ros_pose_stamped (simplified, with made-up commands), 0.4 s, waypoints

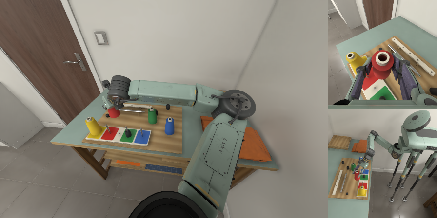R 665 317 963, 47 57 -67, 77 -64 0, 48. Base. Camera 241 7 1312, 76 7 -64, 9 -100 0
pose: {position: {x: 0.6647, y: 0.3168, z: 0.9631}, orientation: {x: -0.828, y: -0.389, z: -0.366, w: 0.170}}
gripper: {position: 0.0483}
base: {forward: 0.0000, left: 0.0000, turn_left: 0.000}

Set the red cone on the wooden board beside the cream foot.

pose: {position: {x: 0.7101, y: 0.2906, z: 0.9015}, orientation: {x: -0.828, y: -0.388, z: -0.368, w: 0.169}}
gripper: {position: 0.0396}
base: {forward: -0.0002, left: 0.0000, turn_left: 0.000}
